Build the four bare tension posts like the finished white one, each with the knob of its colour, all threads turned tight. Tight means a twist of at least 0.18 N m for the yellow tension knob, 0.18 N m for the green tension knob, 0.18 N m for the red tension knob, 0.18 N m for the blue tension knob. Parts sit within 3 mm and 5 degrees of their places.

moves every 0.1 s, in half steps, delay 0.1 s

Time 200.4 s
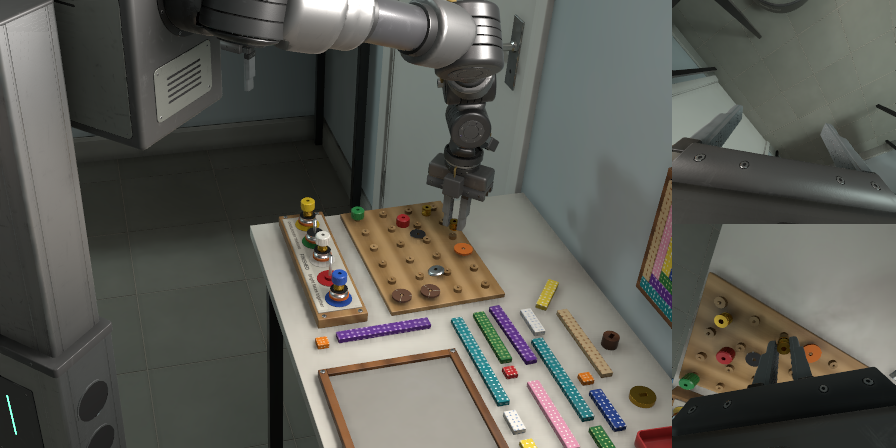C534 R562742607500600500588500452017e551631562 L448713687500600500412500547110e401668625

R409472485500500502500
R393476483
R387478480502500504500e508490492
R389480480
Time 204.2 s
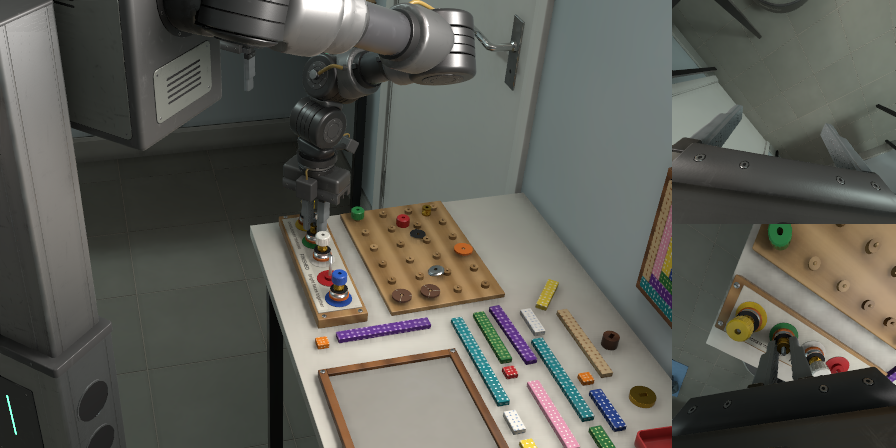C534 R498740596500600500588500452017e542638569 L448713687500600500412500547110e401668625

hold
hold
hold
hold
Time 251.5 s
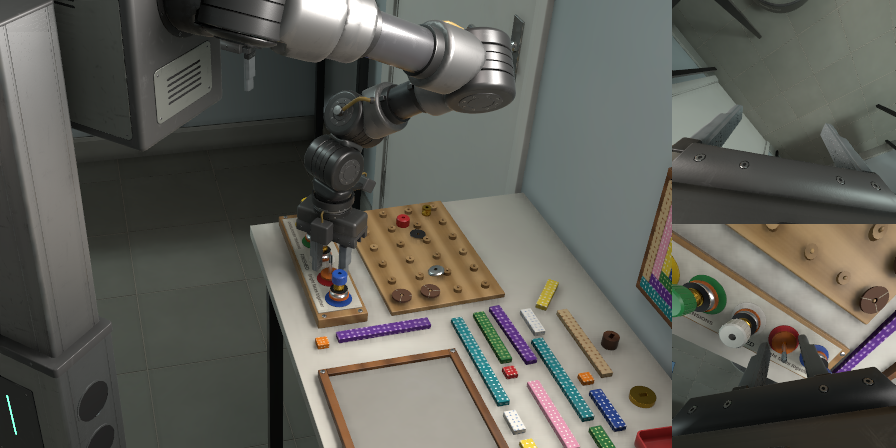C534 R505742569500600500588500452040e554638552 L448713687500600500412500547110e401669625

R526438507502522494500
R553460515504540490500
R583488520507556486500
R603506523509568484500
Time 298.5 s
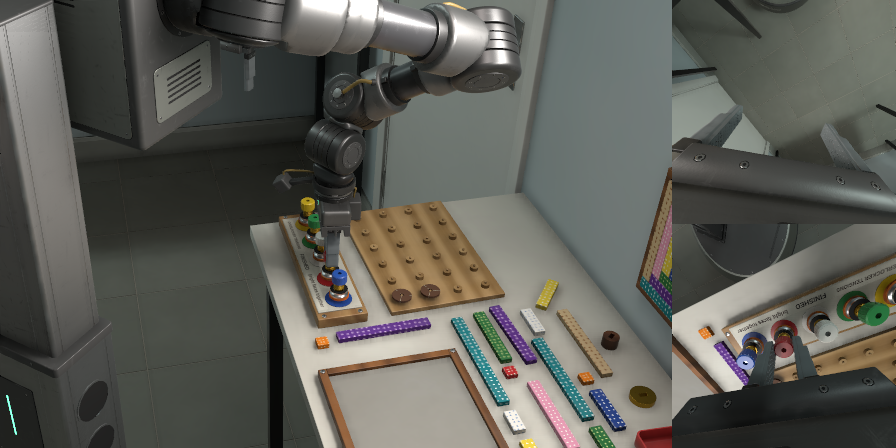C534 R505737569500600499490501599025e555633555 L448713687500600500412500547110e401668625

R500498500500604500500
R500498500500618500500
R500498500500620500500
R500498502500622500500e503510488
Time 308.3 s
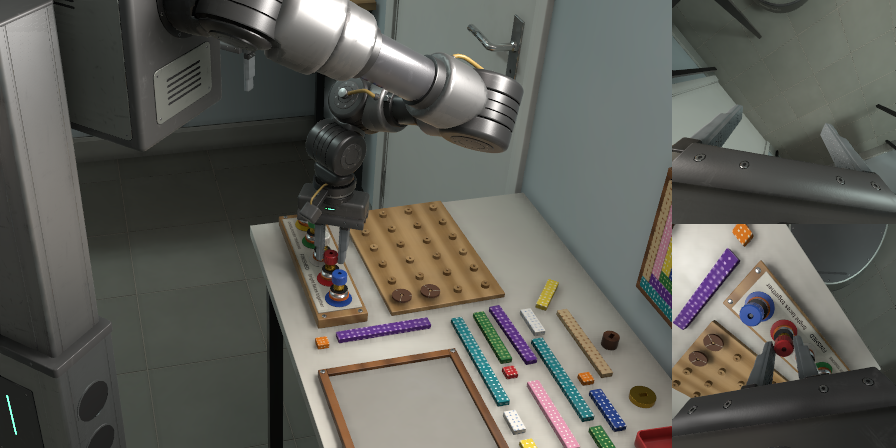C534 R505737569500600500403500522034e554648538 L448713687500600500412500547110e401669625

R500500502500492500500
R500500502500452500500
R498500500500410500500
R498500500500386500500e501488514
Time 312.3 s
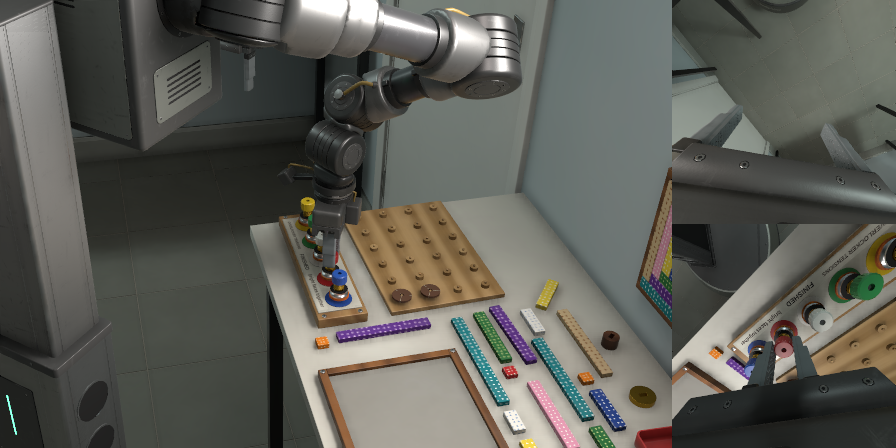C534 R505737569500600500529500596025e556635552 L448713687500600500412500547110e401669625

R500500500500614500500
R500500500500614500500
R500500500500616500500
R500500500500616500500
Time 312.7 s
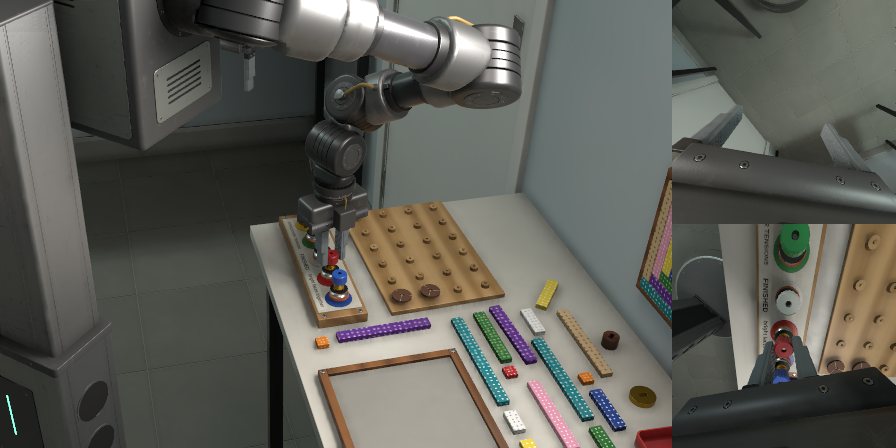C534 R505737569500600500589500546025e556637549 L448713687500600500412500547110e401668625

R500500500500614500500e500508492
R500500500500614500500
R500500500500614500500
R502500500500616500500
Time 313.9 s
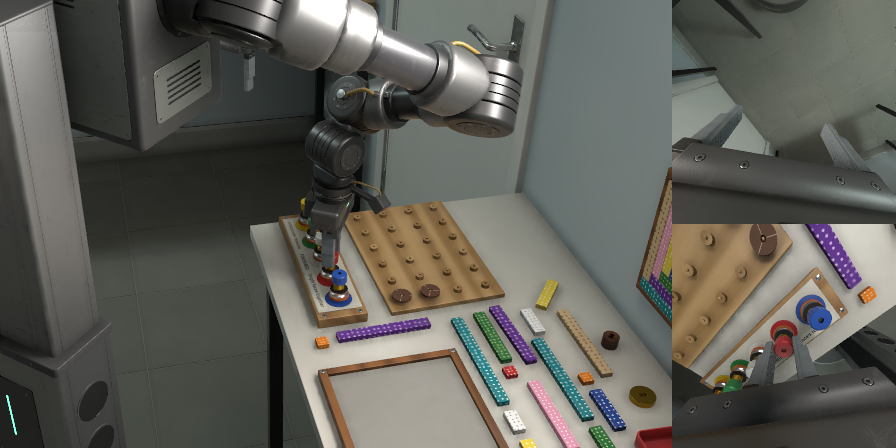C534 R505737569500600500465500406025e555645542 L448713687500600500412500547110e401669625

R502500500500616500500
R502500500500616500500
R502500500500614500500
R502500500500600500500
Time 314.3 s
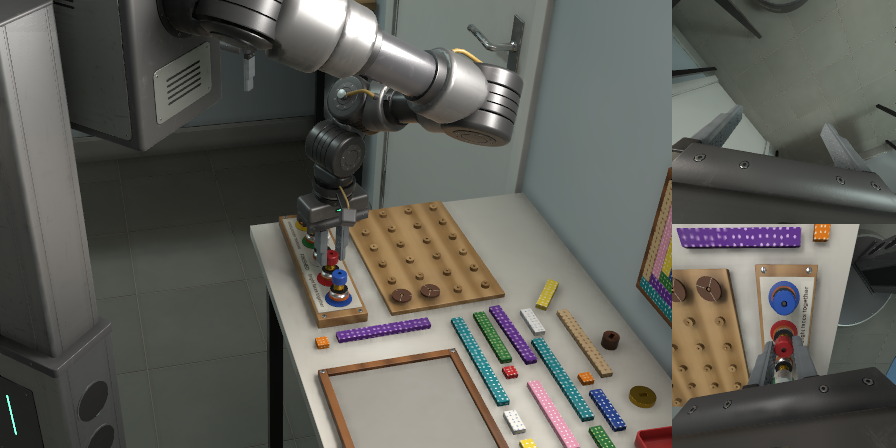C534 R505737569500600500408500461025e555647540 L448713687500600500412500547110e401669625

R502500500500576500500
R502500500500556500500
R502498500500550500500e498498502
R502498500500548500500
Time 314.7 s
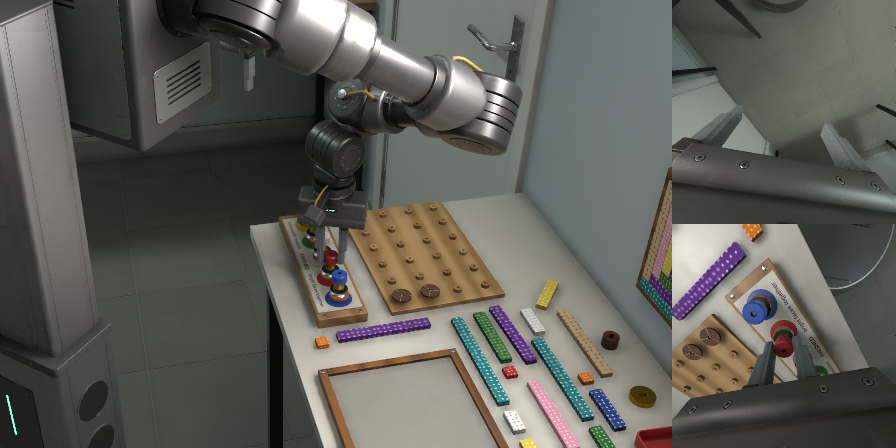C534 R505737569500600500401500517025e554649538 L448713687500600500412500547110e401669625

R500500500500546500500
R500500500500538500500
hold
hold
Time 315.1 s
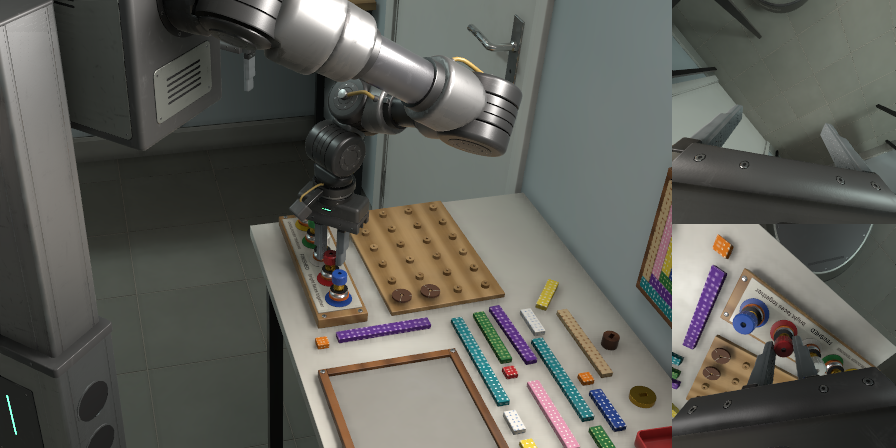C534 R505737569500600500411500546025e554649538 L448713687500600500412500547110e401668625

hold
R500500500500512500500
R500500500500522500500
R500500500500518500500
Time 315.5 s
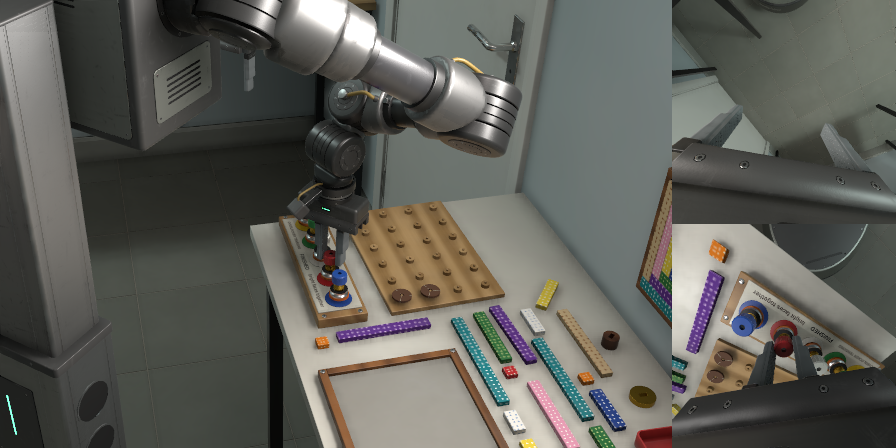C534 R505737569500600500414500550025e554649537 L448713687500600500412500547110e401669625

R500500500500508500500
hold
hold
R500500500500512500500
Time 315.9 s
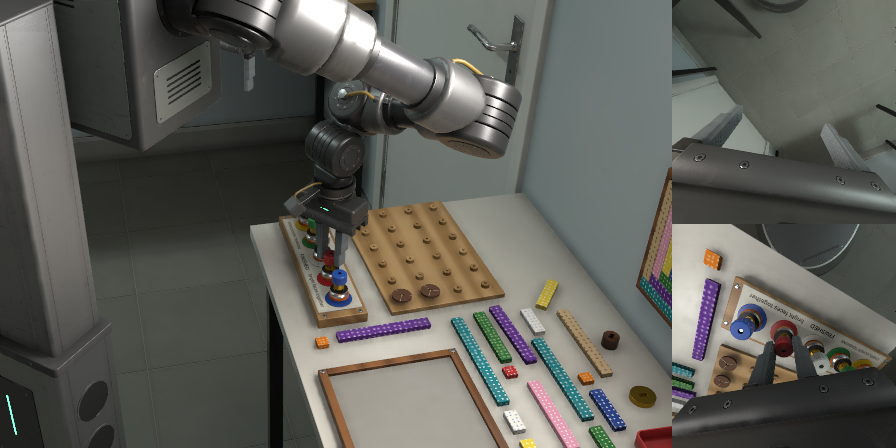C534 R505737569500600500418500557025e554649537 L448713687500600500412500547110e401669625

R500500500500522500500
R500500500500518500500
R500500500500510500500
hold
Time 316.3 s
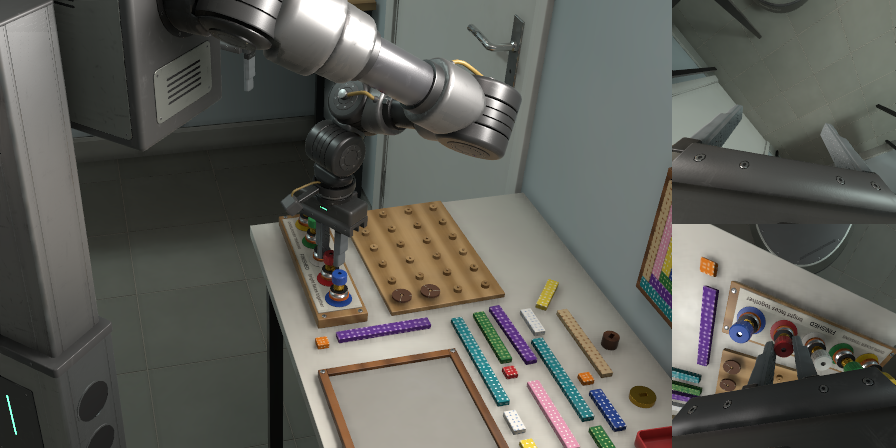C534 R505737569500600500423500564025e554650537 L448713687500600500412500547110e401669625

hold
R500500500500502500526
hold
hold
hold
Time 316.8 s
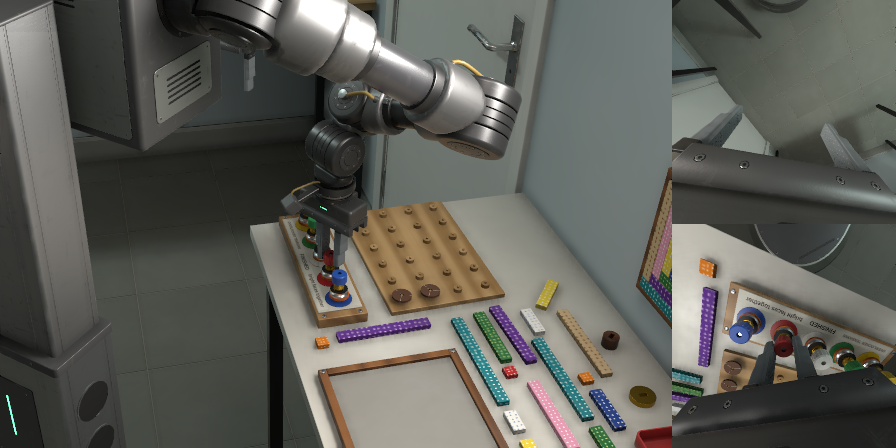C534 R505737569500600500424500565028e554650537 L448713687500600500412500547110e401669625

hold
hold
R500496498
R500476498500492500500e507482512
R504456502500484500500e508484506
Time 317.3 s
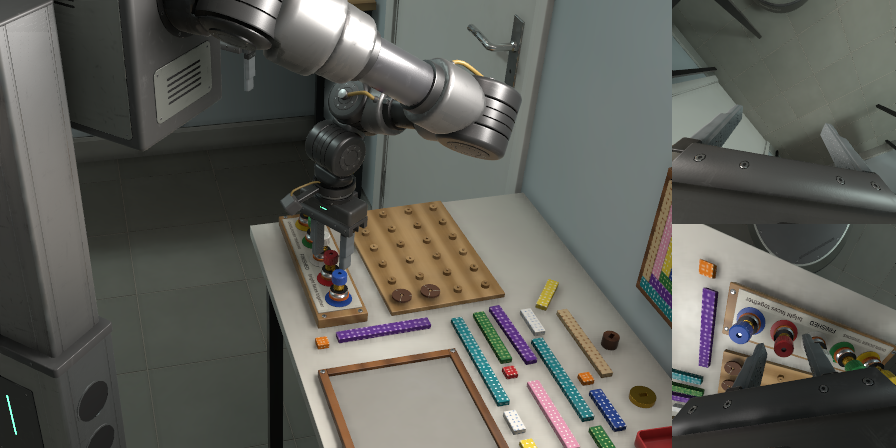C534 R505737569500600500424500566050e554650537 L448713687500600500412500547110e401669625

R519448515500478500500e516470509
R539456526498476500500e525446515
R564468541500472500500e533424518
R582482552500468500500e530434505
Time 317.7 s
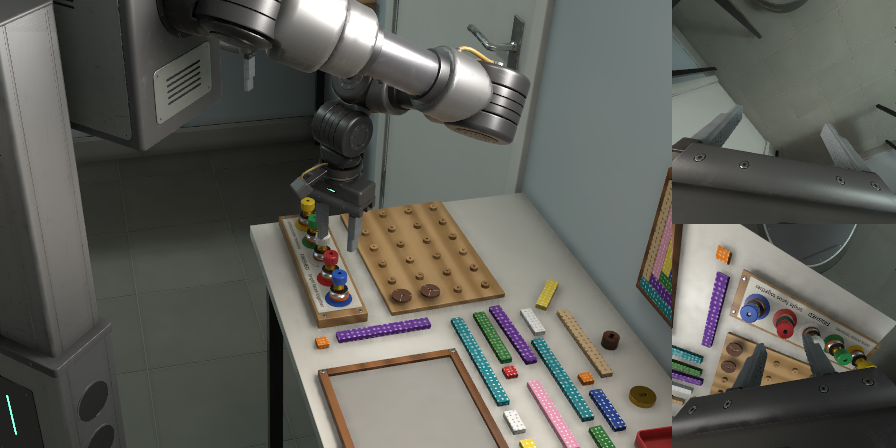C534 R509728571500600500416500555050e557643539 L448713687500600500412500547110e401669625

R583490554500466500500e520456499
R578492552500468500500
R558492539500476500500
R539494526500484500500
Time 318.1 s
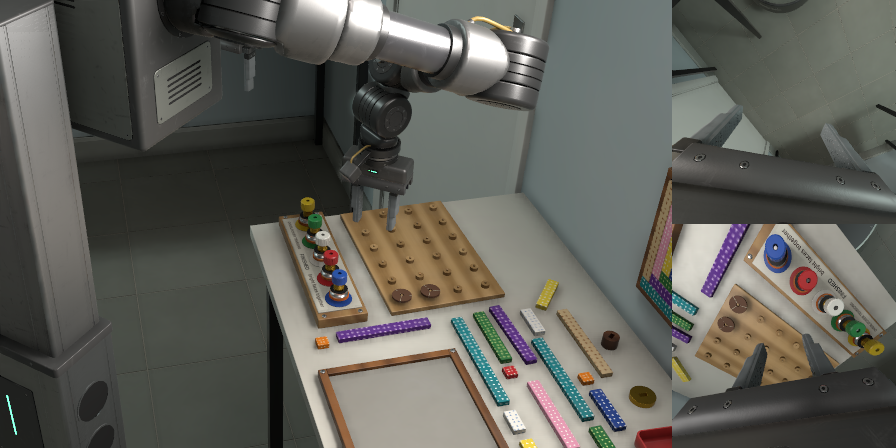C534 R525725582500600500406500534050e562632540 L448713687500600500412500547110e401669625

R519496513
R508500504
hold
hold
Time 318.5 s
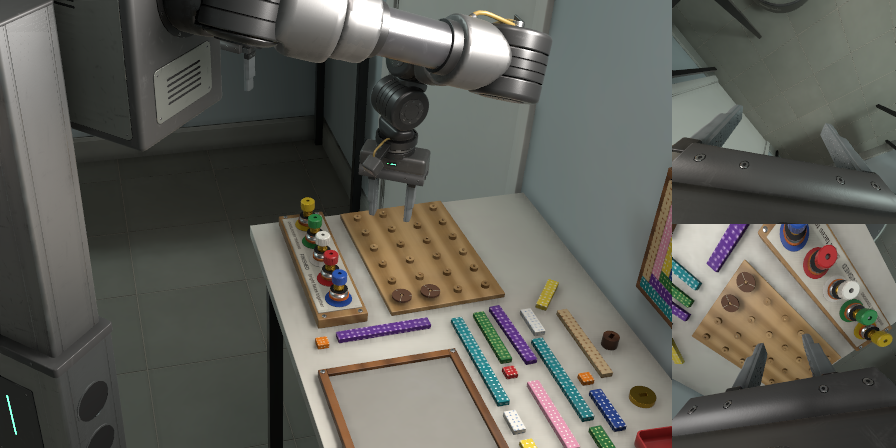C534 R530724586500600500404500528050e562631540 L448713687500600500412500547110e401669625

hold
hold
hold
hold
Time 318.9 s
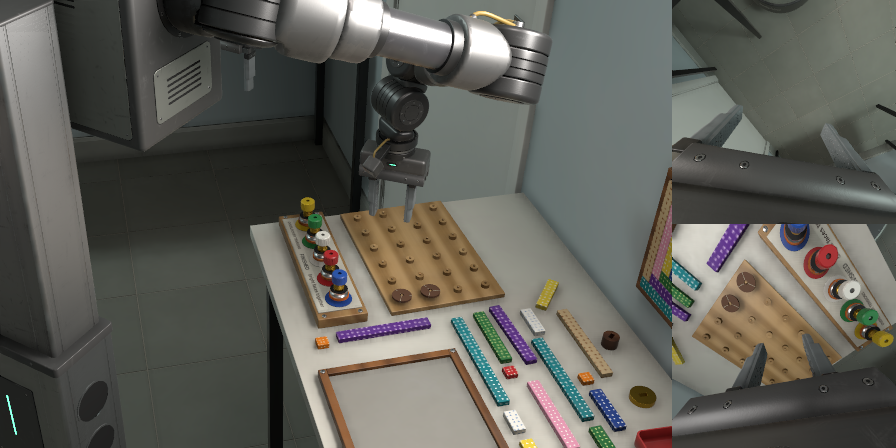C534 R530725585500600500404500528050e562631540 L448713687500600500412500547110e401669625

hold
hold
hold
hold
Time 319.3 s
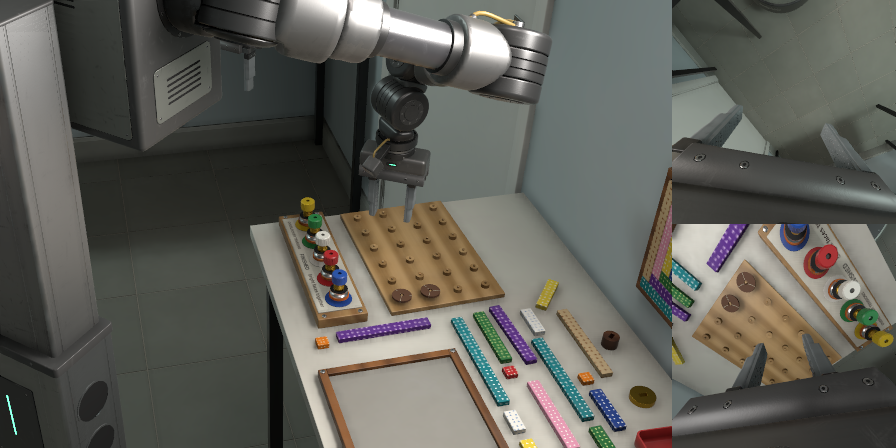C534 R530725585500600500404500528050e562631540 L448713687500600500412500547110e401669625

done
